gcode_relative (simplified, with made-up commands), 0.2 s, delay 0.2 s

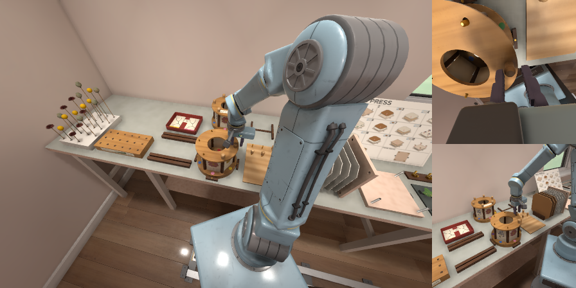R 408 -47 970, 1 0 -100, -50 -87 0, 28. Base. Head -18 49. Camera 15 160 1458, 63 -20 -75, -31 -95 0

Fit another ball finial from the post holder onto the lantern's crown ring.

G91 G1 X1.6 Y-41.1 Z6.9
